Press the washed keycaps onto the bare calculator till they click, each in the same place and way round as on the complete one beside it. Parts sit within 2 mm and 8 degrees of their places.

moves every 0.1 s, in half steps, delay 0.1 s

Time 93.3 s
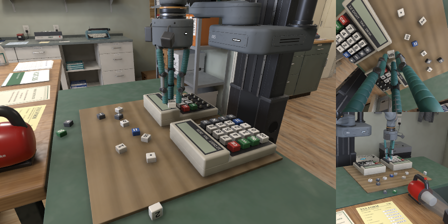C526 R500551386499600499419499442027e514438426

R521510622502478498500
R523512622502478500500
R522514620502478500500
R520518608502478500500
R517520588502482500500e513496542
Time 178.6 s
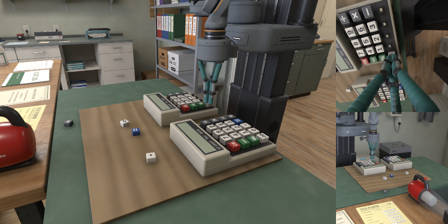C526 R532565412500600500559500581002e532434427

R491482506500508502531
R464468492500520500500
R432464479502532500500
R402476470502546500500
R384488463500554500500
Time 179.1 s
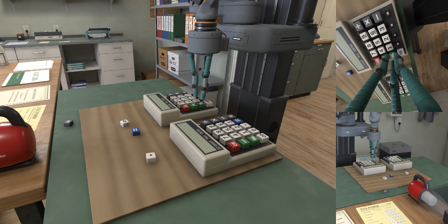C526 R522558410500600500573500568022e526430431

R378494462500558500500e430520506
R376498464500560502500e431526500
R376502464498560502500
R378508460498558502500
R378514460500558502500
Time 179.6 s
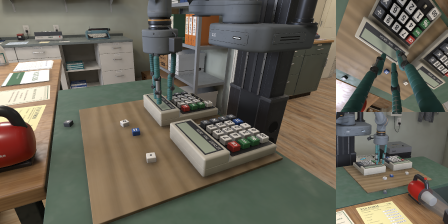C526 R488557400501600500598499519037e506435430

R382522463500558502500
R397534469498554502500
R421544475499548504500
R453540486499536504500
R481530493498522502500
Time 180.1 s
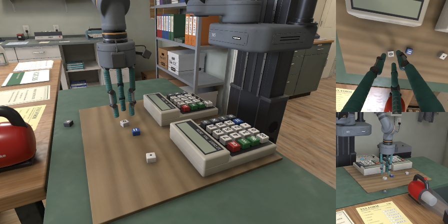C526 R462566392501600501595499470037e488449423

R495518497498510502500
hold
hold
hold
hold
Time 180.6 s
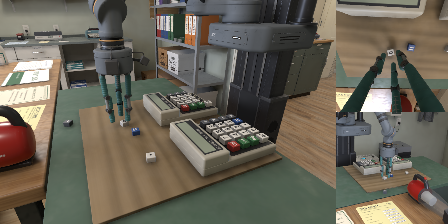C526 R460569391500600500593500463037e486452422

R500508500500502500500
R500514500
R500518500
R500516500
R500510500
R500502500500502500486
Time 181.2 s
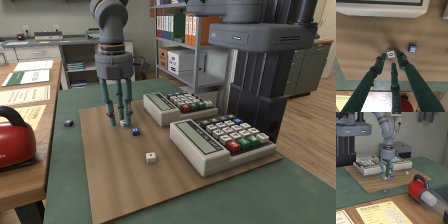C526 R460572391500600500593500462037e486455421

R500500500
hold
hold
hold
hold
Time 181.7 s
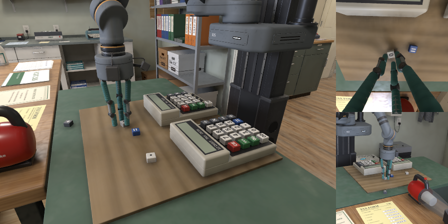C526 R460573391500600500592500462027e485455421

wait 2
R500498500
R502482502500496500500
R511462504500492500500
R535440512500480500500e533450527
R565428523500466500500
R591440535502454500500
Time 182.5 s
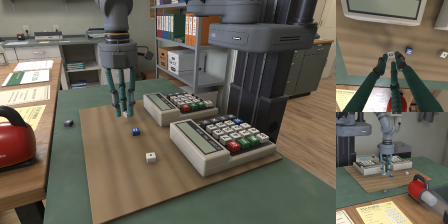C526 R465563393500600499596500472027e489448424

R606460541502446500500
R613478542502440498500
R615488543502440498500
R615494545502440498500
R617498545502440498500
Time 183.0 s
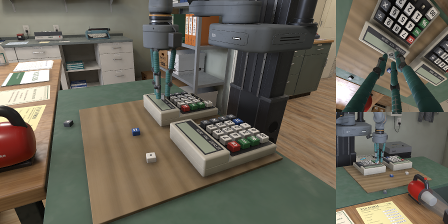C526 R494554404499600499597501524027e508432433

R617504545502440498500
R615506543502442500500
R602510537502446498500e559492502
R585514532502452498500e550500498
R557516523502464498500e533506490
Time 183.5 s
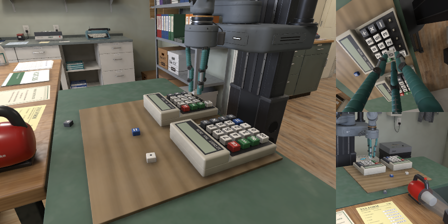C526 R524555415499600499571501571027e526426436

R530516511502476498500e516506489
R513512502502488498500
hold
R502500500
hold
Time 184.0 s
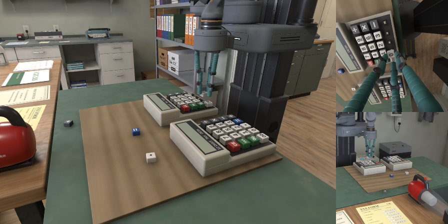C526 R530558417500600500559500581027e531428434

hold
hold
hold
R500512500
R500522502500502500500
R500524500
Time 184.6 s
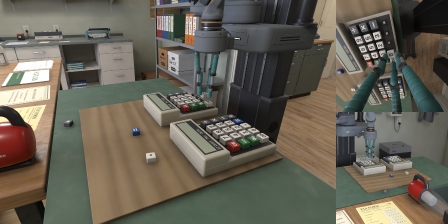C526 R530560418500600500559500580027e531428434

R500520500
R500512500
R500506500500500500510
R500502500500500500505
hold
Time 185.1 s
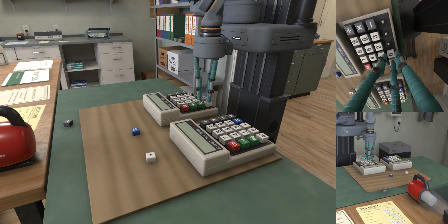C526 R530564418500600500560500580029e531432430

R500498500
hold
R500498500
R500498500
R500498500
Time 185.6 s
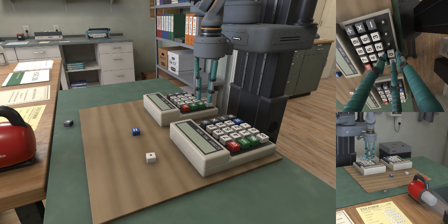C526 R530563418500600500560500580032e531432431

R500498502500500500468
R498498502
R498500502
R499500504
R499502504
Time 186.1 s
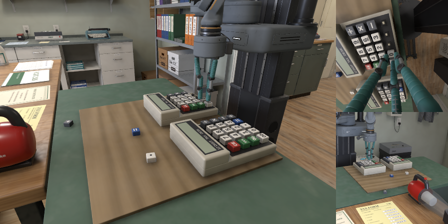C526 R530563418500600500560500580016e531431431

R499504504
R497508505
R495508507
R495508509e501508506
R497512507e503512506
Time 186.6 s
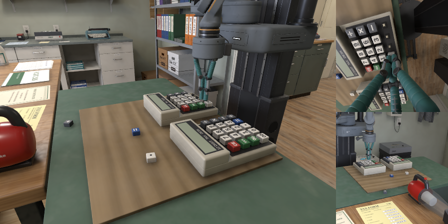C526 R529564419500600500560500580002e530432431

R499518506e504518499
hold
hold
R499500506
R496482501502500500531
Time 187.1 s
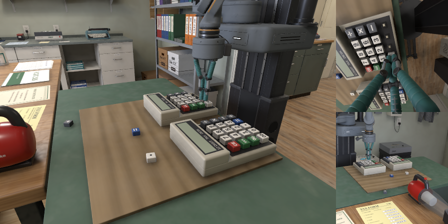C526 R529564419500600499560500580002e530433433

R481468473500502500500
R468466443500504500500
R453476417500506500500
R442486398500508500500
R437494393500508500500
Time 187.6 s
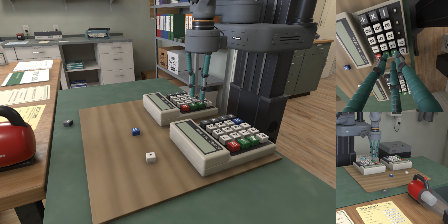C526 R521558406501600500563500578031e526430432

R437498393500508502500
R437500393500508502500
R439502393498508502500
R439504393498508502500e468544443
R437508393498508502500
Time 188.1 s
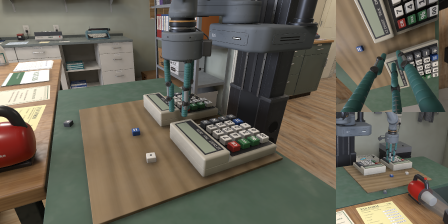C526 R504557377501600501569499573037e514438415

R438514395496508503500
R442524396496506503500
R451534413498506502500
R460542432498506500500
R475540460496504503500
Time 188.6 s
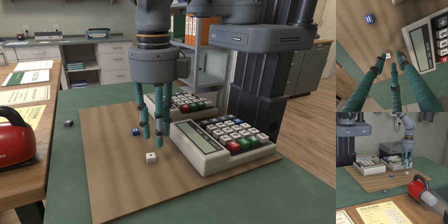C526 R489564351501600502574498568037e505454396

R489530484496504503500
R499516496
hold
R500502500
hold
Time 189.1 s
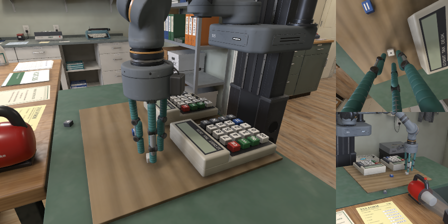C526 R486569347500600500575500566037e504461391

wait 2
R500506500
R498514500
R498518500
R498514500
R500508500
